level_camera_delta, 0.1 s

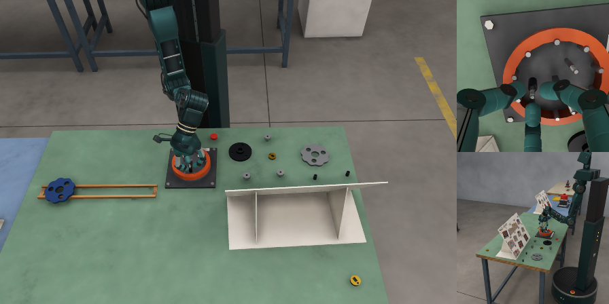R -170 991 769, 0 100 0, 59 0 81, 20, tips 0 -18 153, 15 9 152, -16 9 153. Base. Camera 1859, -3 77 64, 100 4 0

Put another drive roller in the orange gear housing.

R500487500500500500506t500495500i505503501m496502500 B500500500
